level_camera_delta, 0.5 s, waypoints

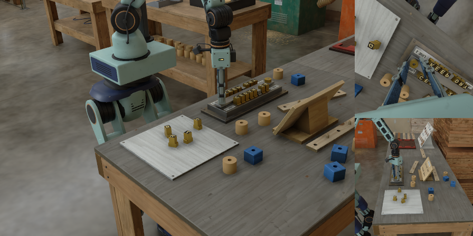R 111 638 1345, 0 100 0, 4 0 100, 38. Base. Camera 704, -3 47 88, 100 7 0

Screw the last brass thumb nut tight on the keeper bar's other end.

R498500498500413500500 B500500500
